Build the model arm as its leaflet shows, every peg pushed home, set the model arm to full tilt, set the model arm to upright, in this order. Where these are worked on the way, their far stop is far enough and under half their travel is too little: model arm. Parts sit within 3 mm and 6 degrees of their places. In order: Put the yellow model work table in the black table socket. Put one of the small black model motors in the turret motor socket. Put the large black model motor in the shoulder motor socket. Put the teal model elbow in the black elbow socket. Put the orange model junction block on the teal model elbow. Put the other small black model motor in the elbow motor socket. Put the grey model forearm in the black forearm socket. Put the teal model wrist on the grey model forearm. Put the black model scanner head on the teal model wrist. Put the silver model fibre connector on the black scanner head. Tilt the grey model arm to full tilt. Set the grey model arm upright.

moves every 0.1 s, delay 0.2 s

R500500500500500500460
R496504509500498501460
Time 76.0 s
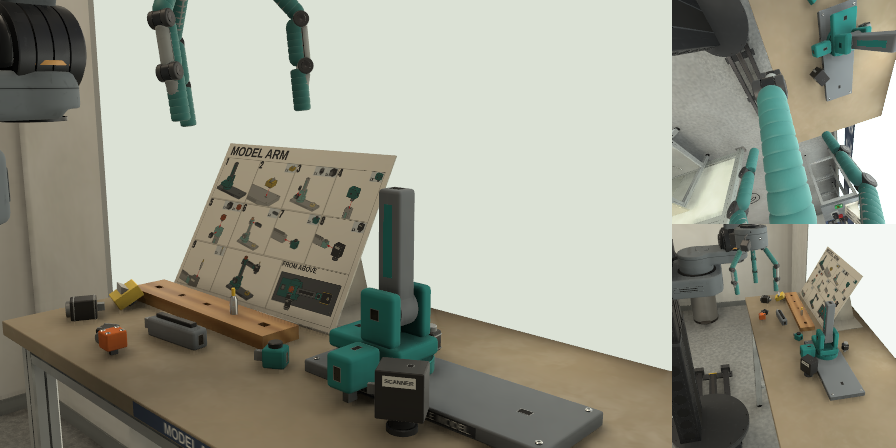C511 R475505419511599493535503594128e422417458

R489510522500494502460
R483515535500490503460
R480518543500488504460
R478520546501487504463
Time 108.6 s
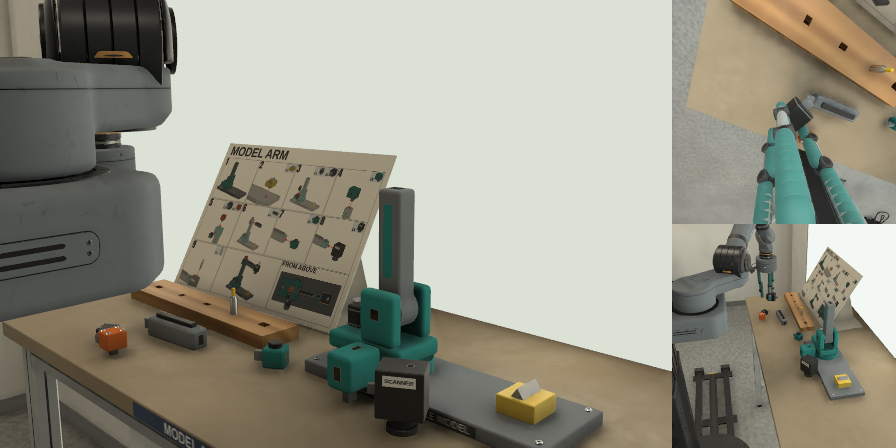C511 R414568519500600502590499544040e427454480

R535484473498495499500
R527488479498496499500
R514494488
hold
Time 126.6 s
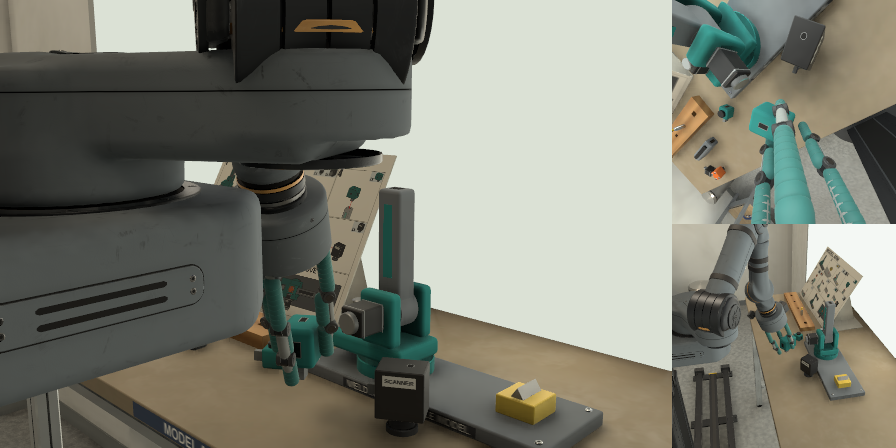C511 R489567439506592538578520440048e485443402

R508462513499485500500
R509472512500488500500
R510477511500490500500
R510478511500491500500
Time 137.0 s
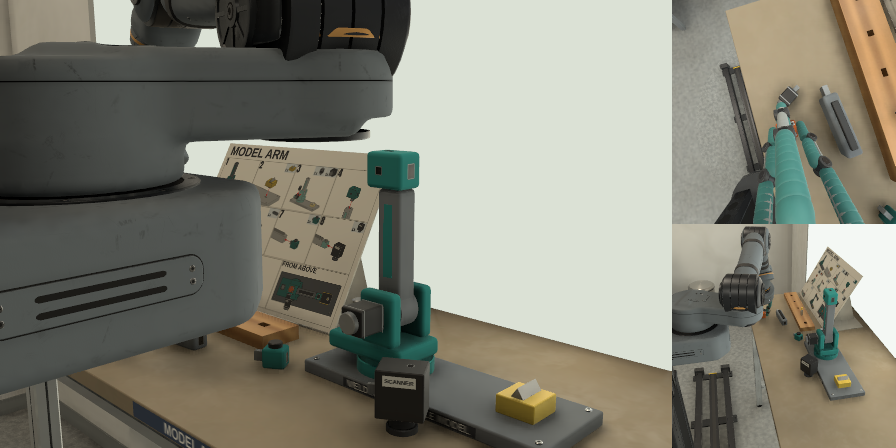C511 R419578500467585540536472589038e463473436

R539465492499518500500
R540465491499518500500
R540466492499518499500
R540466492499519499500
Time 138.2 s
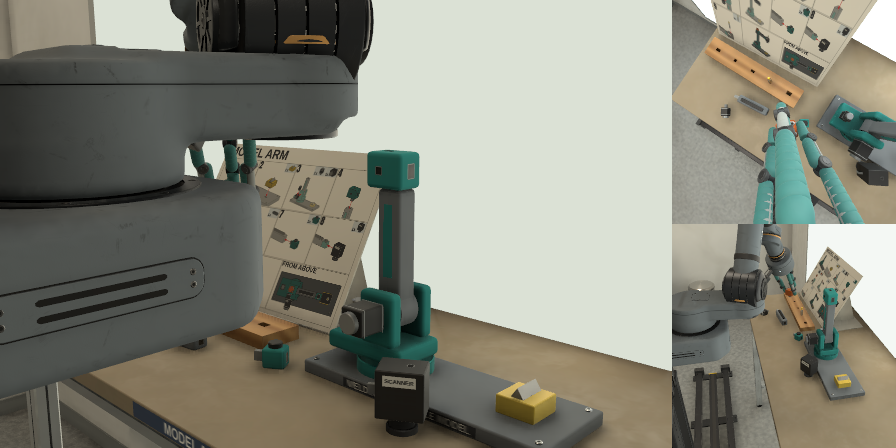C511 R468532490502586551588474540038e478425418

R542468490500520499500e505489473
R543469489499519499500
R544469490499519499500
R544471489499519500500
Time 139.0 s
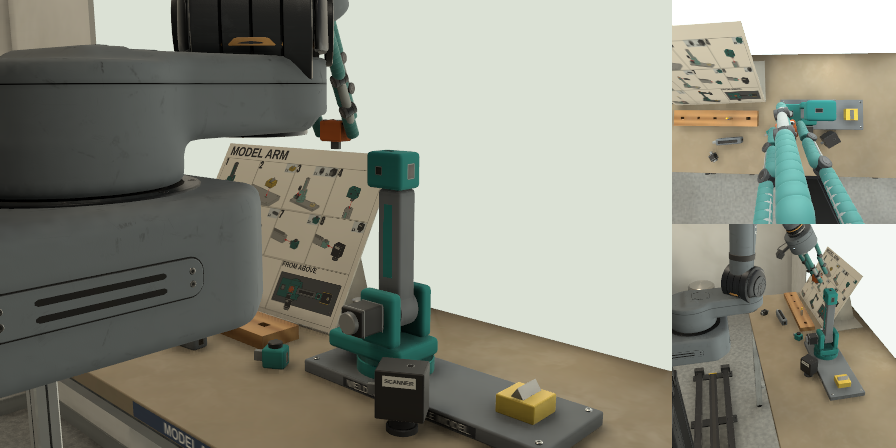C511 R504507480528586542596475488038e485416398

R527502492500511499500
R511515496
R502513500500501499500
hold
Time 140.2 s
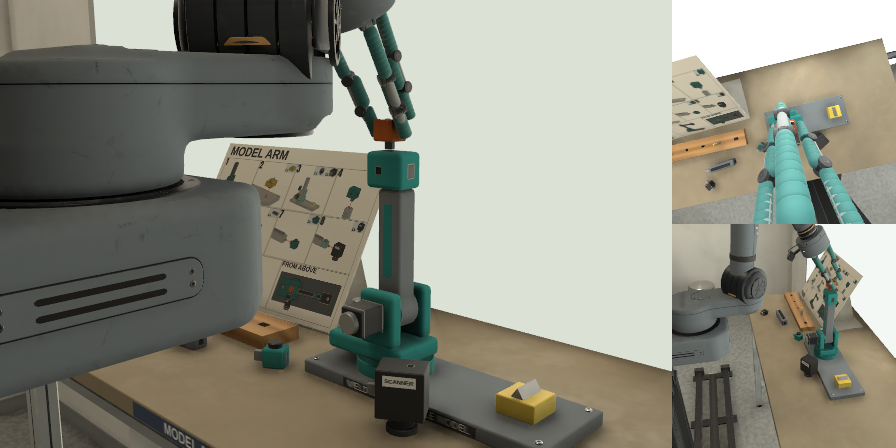C511 R519508475537586535591474469038e488416398

R500502499
hold
hold
R500503500500499500500
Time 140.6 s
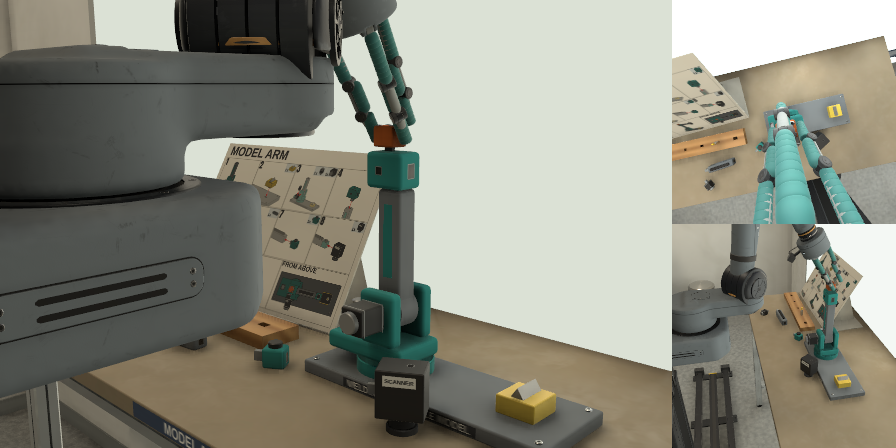C511 R519510476536587535592474469038e488416400

R500505500501499500500
R500505500
R500505500
hold
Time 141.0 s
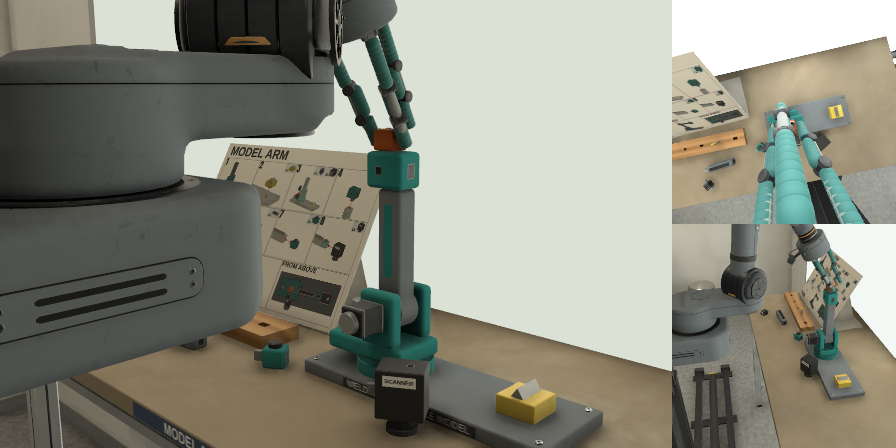C511 R519511476536586536592475470038e488416400

R501504500
R501502500
R501500500
hold
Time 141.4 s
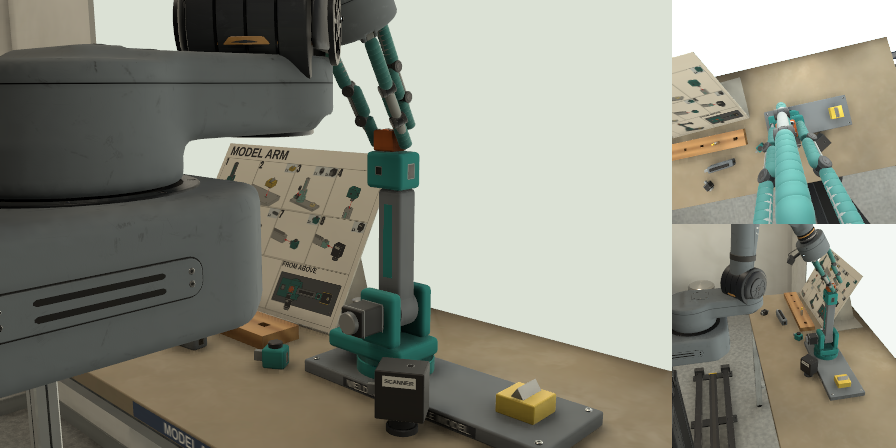C511 R519511476536586536592474470038e488416400

hold
R500500500500500499514
R500500500501500499510
hold
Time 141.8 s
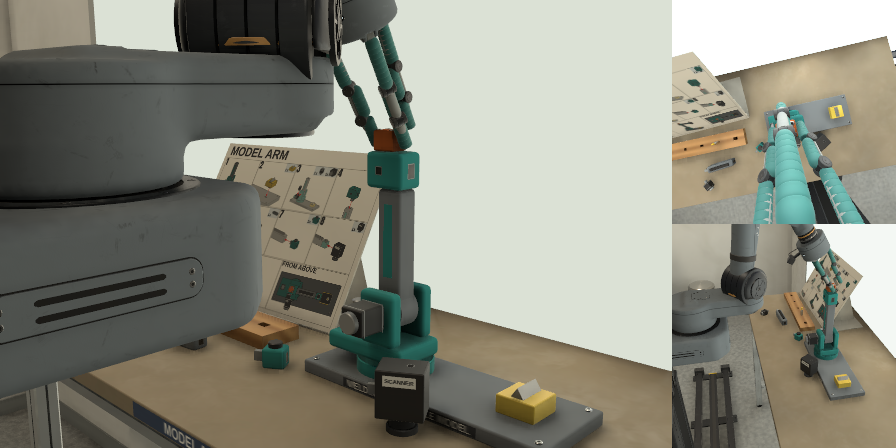C511 R519511476536586536592475470038e488416400

R500500500
hold
hold
hold
hold
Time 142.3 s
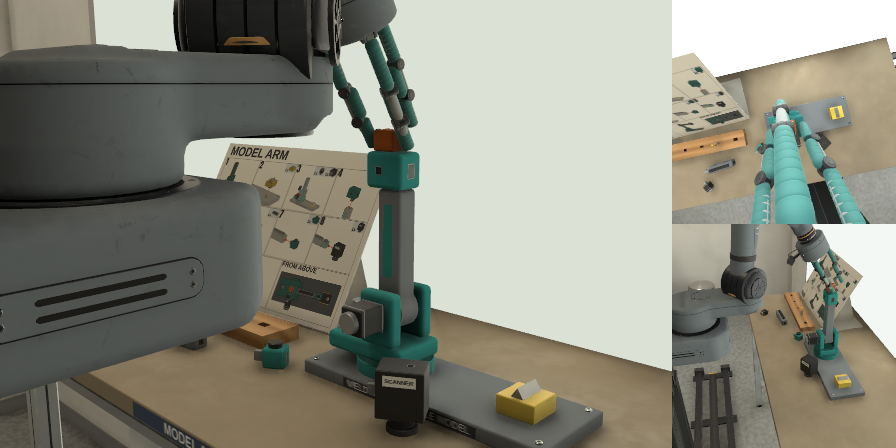C511 R519511476536586537592474470048e488416399

R495487494
R488477489499500501500
R476483488499502503500
R466498490498505505500
R459516497497507506500
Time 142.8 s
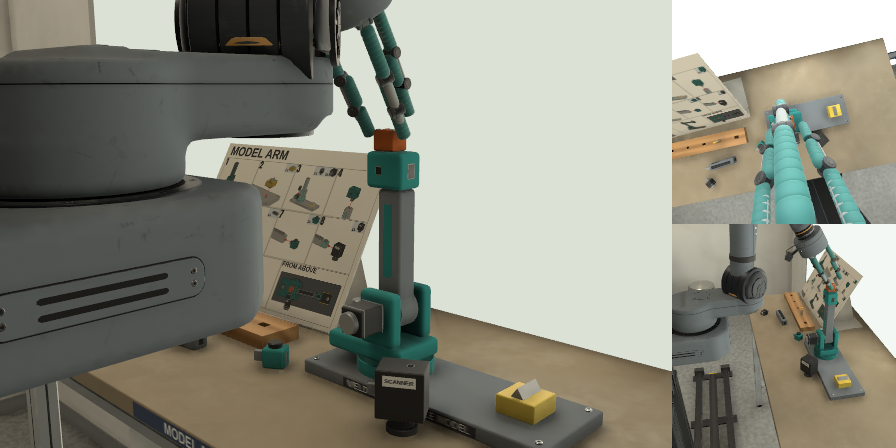C511 R516506473536586537592474470048e487415394

R455528502497507507494
R454532506497507507500
R454531507498507507500
R455530510498506507500
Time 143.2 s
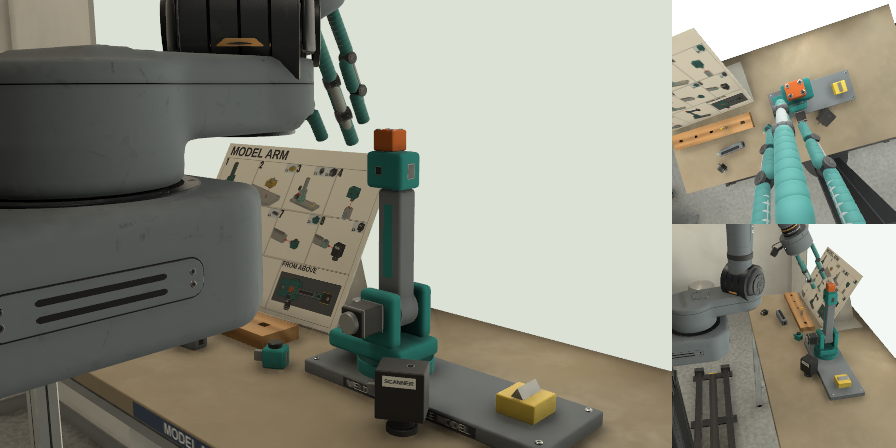C511 R500511471532590531591481462046e482415398

R456530512498506507500
R456530514498506507500
R456530515499505507500
R457530516499505506500
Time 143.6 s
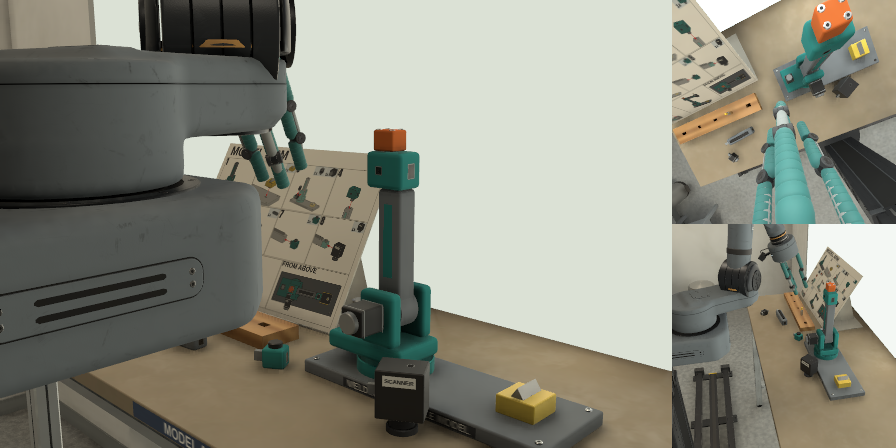C511 R481524475526593525588488454042e473418414

R457529516499505506500
R457529518499505506500
R458529519499505506500
R458529519499505506500
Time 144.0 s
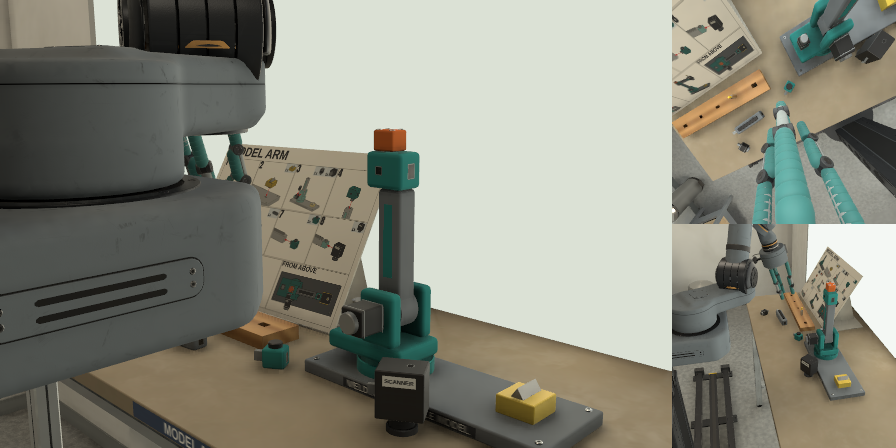C511 R462537482520596521584494447042e461424430

R458528520499504506500
R458528521500504505500
R458528522500504505500
R458528522500504505500
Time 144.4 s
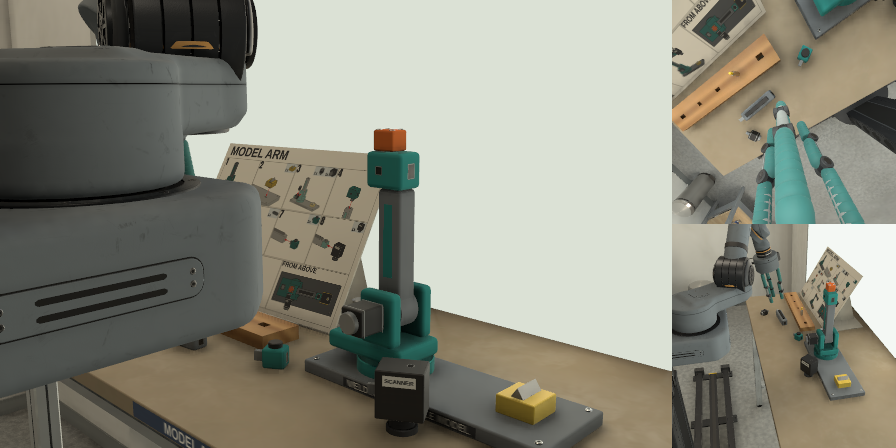C511 R443550490514598516580499440042e449434443

R459528522500504506500
R460528522500504506500
R462528522500504505500
R473528517
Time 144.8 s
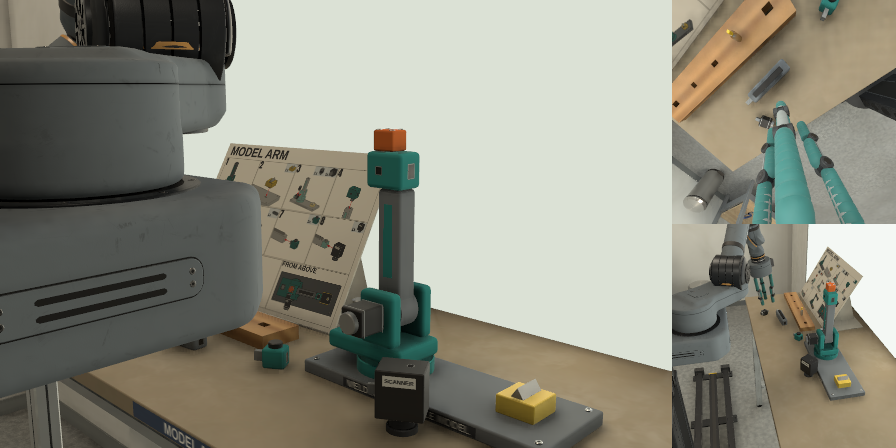C511 R425563499508599514576503435042e437447453

R487527511501501502500
R497516505501500502500
hold
R501499501
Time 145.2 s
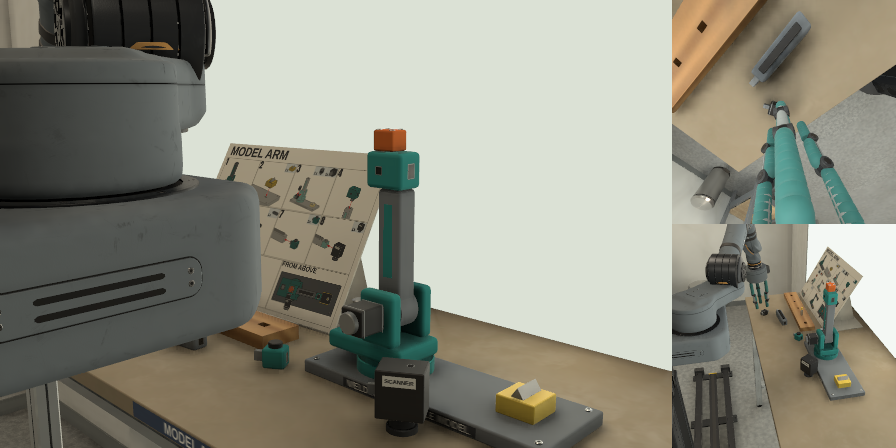C511 R413575506505599512573505431042e430461459

hold
R500501501
R500509502
R500518503
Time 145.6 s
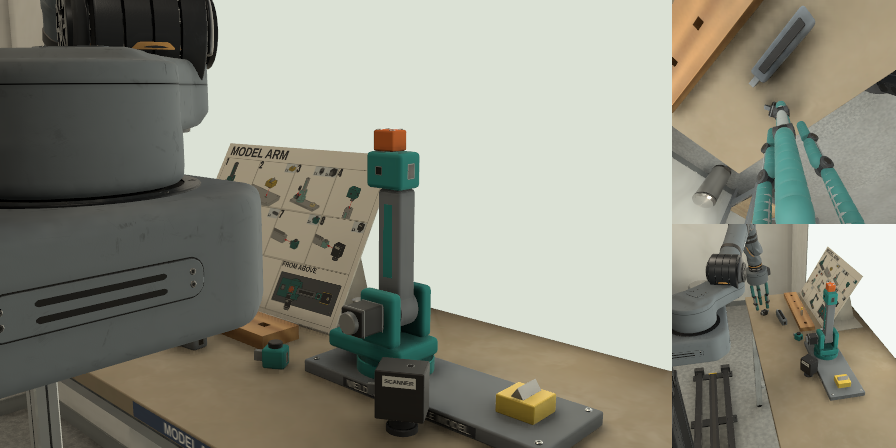C511 R413576506503599513573506432042e430462460

R500522503
R500519503
R500511501
R500504500
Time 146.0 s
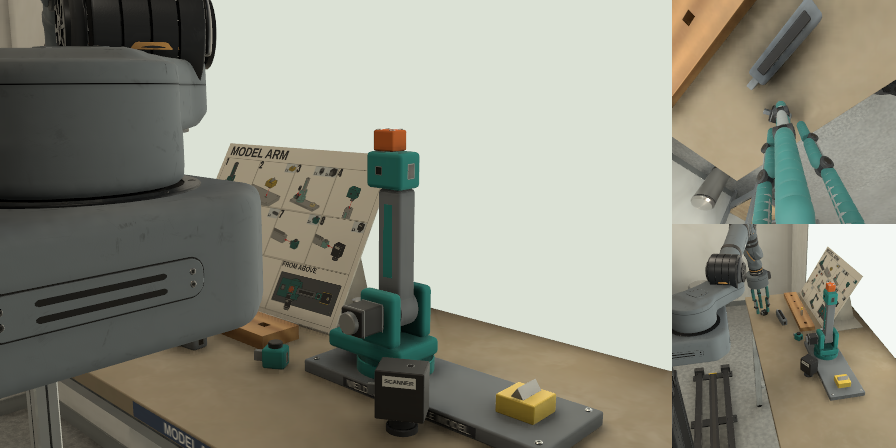C511 R413583507504599513573506432042e429467462

hold
R500500500500500501483
hold
R500500500500500500500
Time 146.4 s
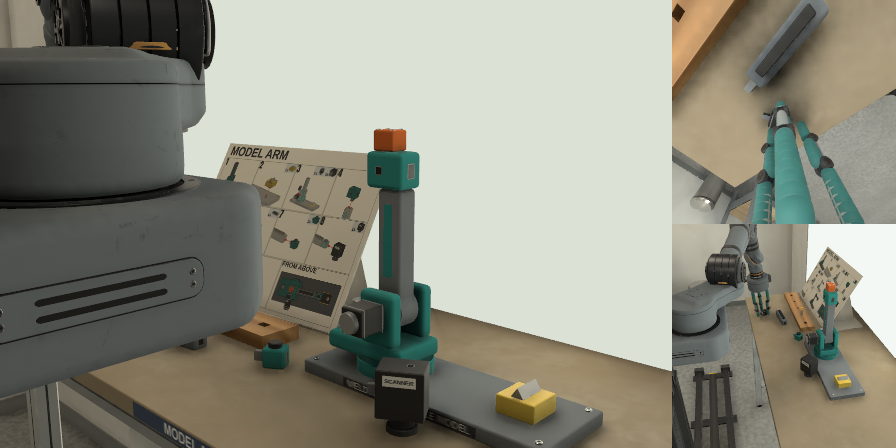C511 R413586507503599513573506432042e429470462

hold
hold
hold
hold
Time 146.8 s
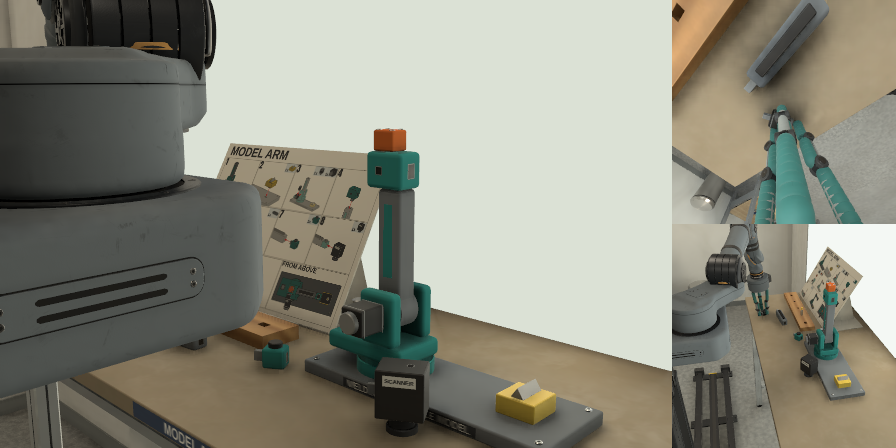C511 R413586507503599513573507432029e429470462

hold
R504486498500501500500
R509473495500502500500
R522468488500504500500
R534471480499506500500
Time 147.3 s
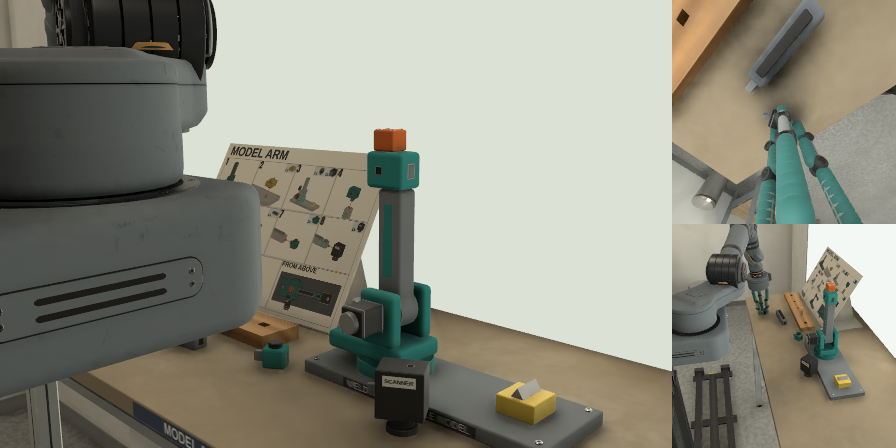C511 R414582507503599514572507431029e430468462

R540473478499507500500
R541473478499507500500
R540473477499507499500
R540473477499508499500
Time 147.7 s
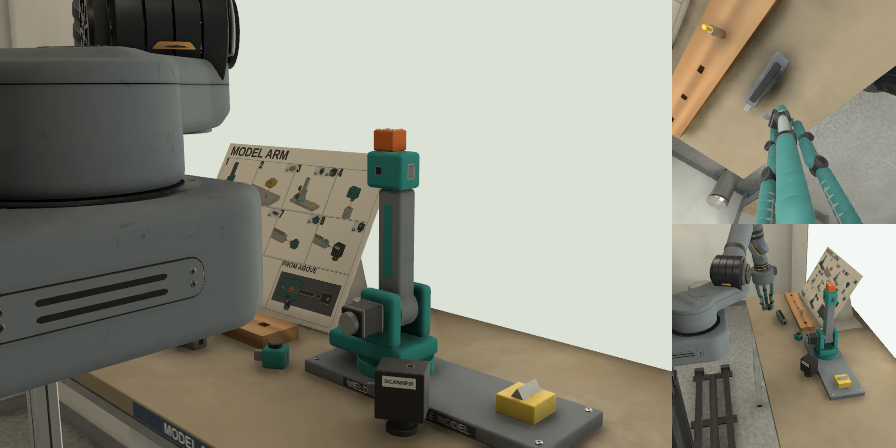C511 R428569499504599514566508425029e439452457

R540474477499508499500
R541474477498507500500
R541473478498507500500
R540473478499508499500
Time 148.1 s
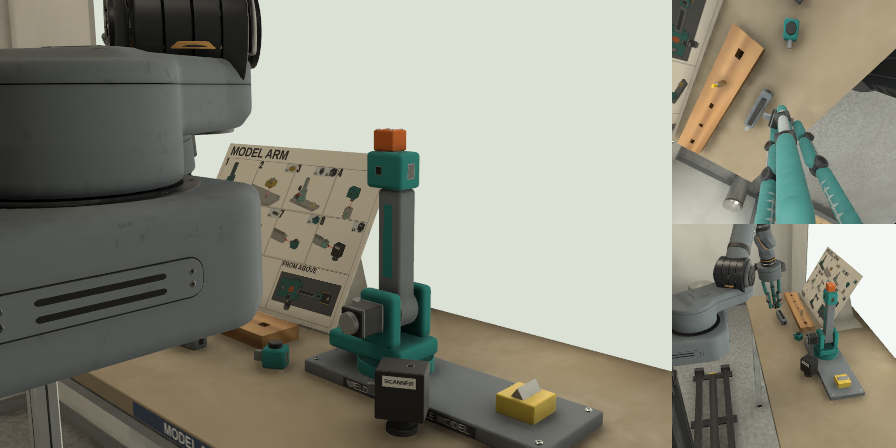C511 R445558489505599513558508419029e452439448

R540474477499508499500
R540474478499508499500
R541473478499508500500
R541473478499507500500
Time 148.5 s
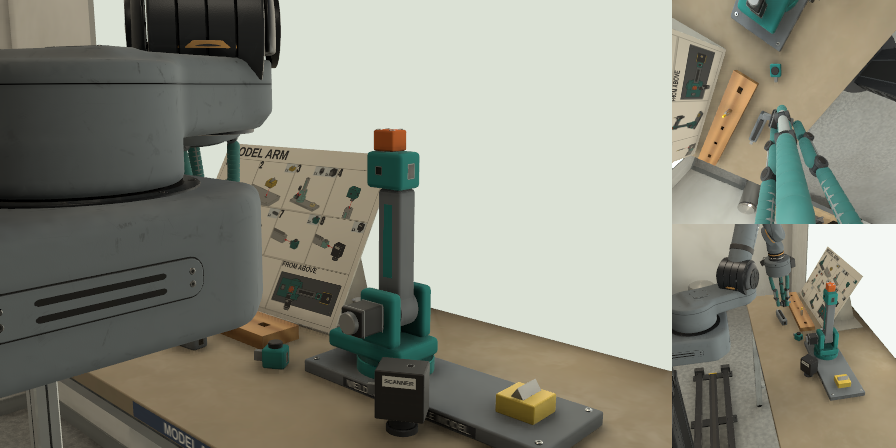C511 R463546480507599512548507413029e465428437

R541473478499507500500
R540474478499508499500
R540474478499508499500
R540474478499507500500
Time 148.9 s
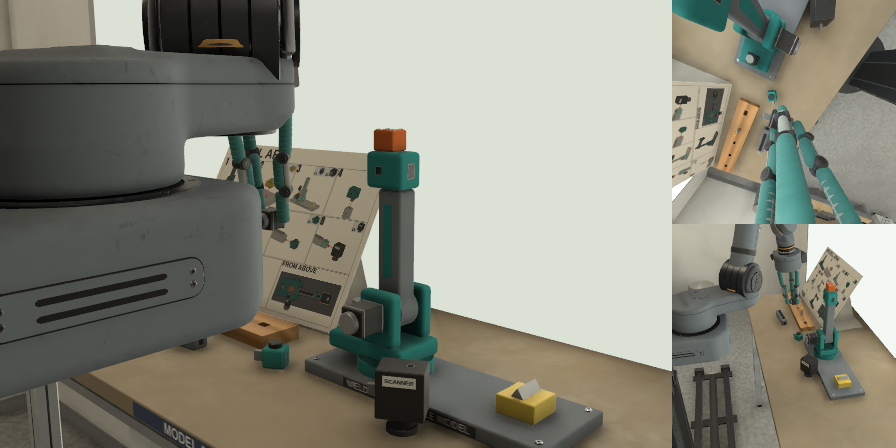C511 R480534470508599511538508408029e477421422

R539475481499507500500
R537478485499506500500
R530486496499504499500
R522494507
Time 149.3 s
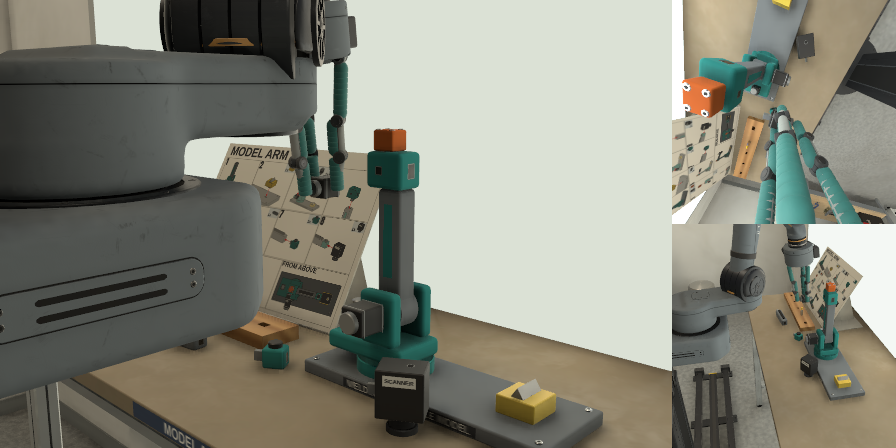C511 R497524461509599510529507404029e485417407

R512499508
R505500504
hold
hold
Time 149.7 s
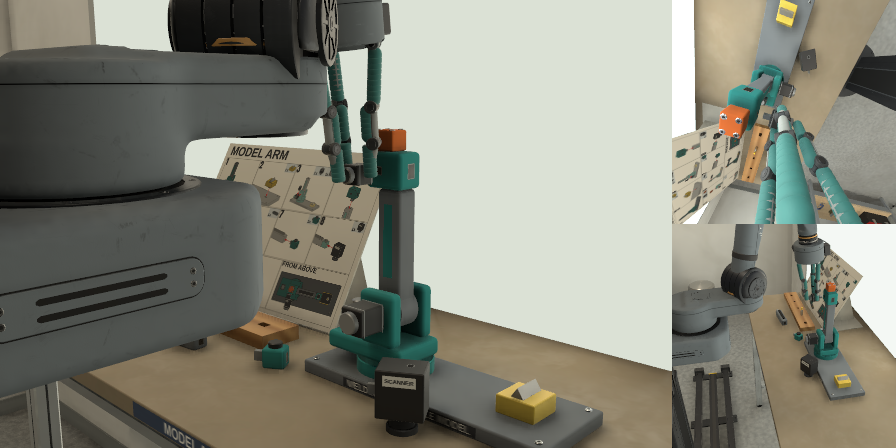C511 R505521462509599509526506404029e489417407

hold
R499500501
R501500502
R504499504
